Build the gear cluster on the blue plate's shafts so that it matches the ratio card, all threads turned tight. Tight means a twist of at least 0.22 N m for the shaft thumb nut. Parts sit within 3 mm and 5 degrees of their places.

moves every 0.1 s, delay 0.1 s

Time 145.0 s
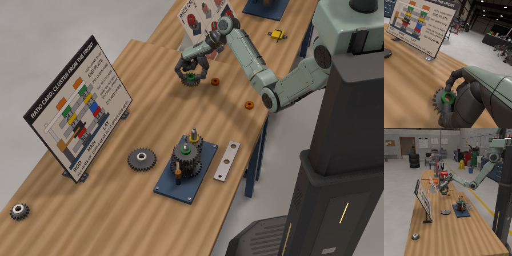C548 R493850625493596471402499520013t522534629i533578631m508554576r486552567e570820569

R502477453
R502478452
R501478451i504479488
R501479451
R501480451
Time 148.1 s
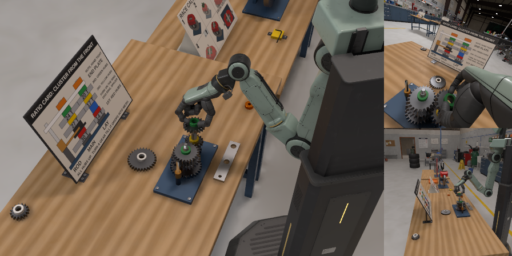C548 R496829544491595470404500528013t527534629i523578632m508554576r486552567e589833530

R500513500
R500513500
R500512500t498520490i503479488
R501512500
R502510501500500499500
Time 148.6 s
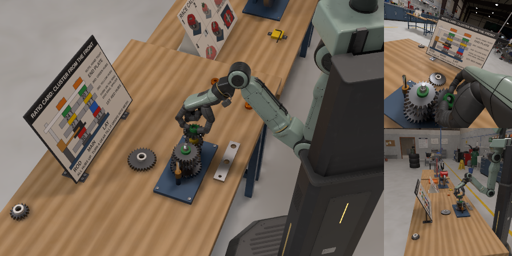C548 R495836544490595470404500530013t530534629i524578631m508554576r486552567e594833527

R502510502
R502510502
R503510502
R503511503
R503511503
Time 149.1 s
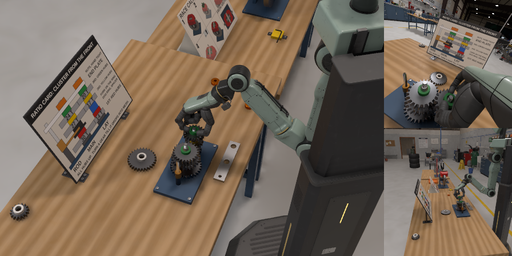C548 R495838543490595471404499529013t530534628i523578630m508554576r486552567e596833526

R503510503t495520491
R503510503
R503511503
hold
hold
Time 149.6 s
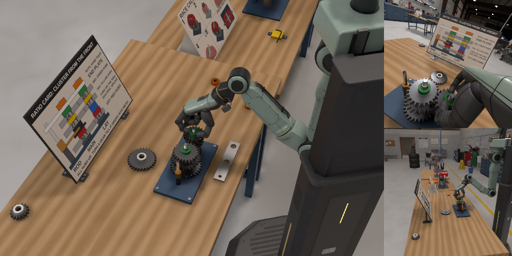C548 R495840543490595471404499529013t530534628i523578630m508554576r486552567e597833526

R503505503
R503502503
R503501503499497499500
R503502504499494499500
R502502504499493499500
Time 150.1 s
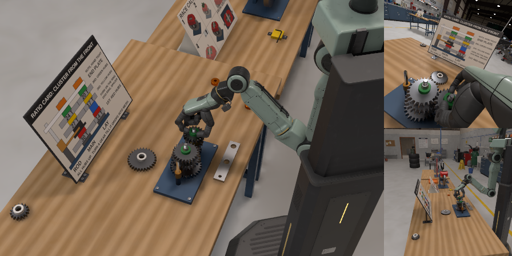C548 R495840543491595470404499526013t530534628i523578630m508554576r486552567e596833526

R502503503500493499500
R502503503500493499500
R502503504499494499500
hold
R502500504500499500500
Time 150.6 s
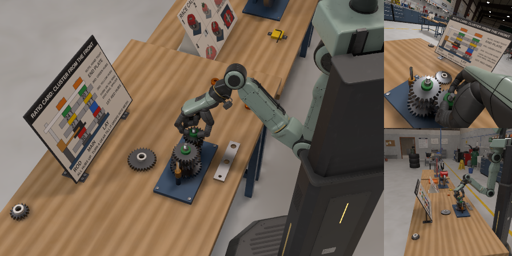C548 R495840543495595469401500515013t529534629i523578631m508554576r486552567e593833528

hold
hold
R502501504499503500500
R502502504499505500500
R502504504
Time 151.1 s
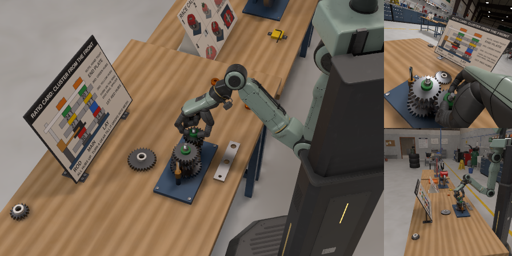C548 R495841543494595470401500517013t529534629i523578631m508554576r486552567e594833527

R502505504
R502504504
hold
hold
R502502504t498515494i503483491
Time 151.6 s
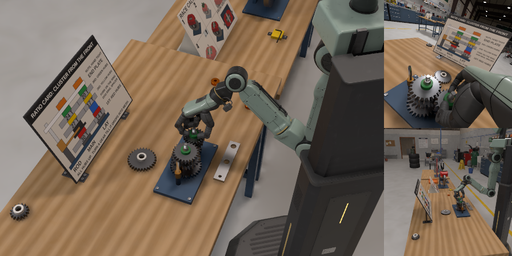C548 R495842543494595470402499518013t529534629i524578631m508554576r486552567e595833526

Rt499505498i501494498
R502501504t500499500i500500501
Ri500501500
Rt499499500
Ri500501500
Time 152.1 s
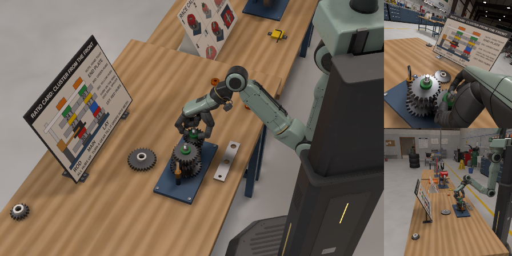C548 R496842544494595470402499519015t530532629i524579631m508554576r486552567e595833526

Rt499497499i500503500
R500501501500500499500t497494501i499506500m500499504r500499504
R500501500t494495501m500499507r500498506
Rt494499500i498505500m500500507r500499506
Rt495501499m500500507r500499507
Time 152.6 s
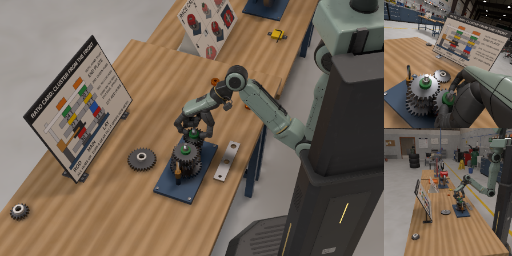C548 R496842544494595470402500519022t527527630i523584630m508553580r487550571e595833527

R501499502t496501499m500500507r500499506
R501497504t497498499i499504500r500499505
R502495506t499495500i499505500
R504494509501501500500i499503500
R509493519502502500500
